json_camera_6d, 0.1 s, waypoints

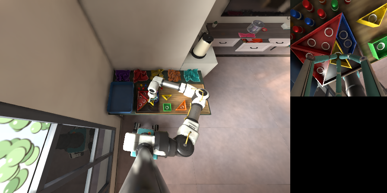R 69 35 1081, 0 38 92, 51 80 -33, 10, tips 0 -12 198, 8 5 197, -11 7 199. Base. Camera 1830, 0 -36 -93
{"arm": {"position": [0.069, 0.035, 1.081], "rotation": [0.862, -0.469, 0.195, 0.508, 0.795, -0.331], "gripper": 0.010, "thumb": [0.000, -0.012, 0.198], "index": [0.008, 0.005, 0.197], "middle": [-0.011, 0.007, 0.199]}, "base": [0.000, 0.000, 0.000]}

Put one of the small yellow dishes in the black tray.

{"arm": {"position": [0.068, 0.040, 1.105], "rotation": [0.861, -0.470, 0.195, 0.508, 0.795, -0.331], "gripper": 0.095, "thumb": [0.000, -0.039, 0.203], "index": [0.053, 0.032, 0.203], "middle": [-0.054, 0.028, 0.204]}, "base": [0.000, 0.000, 0.000]}
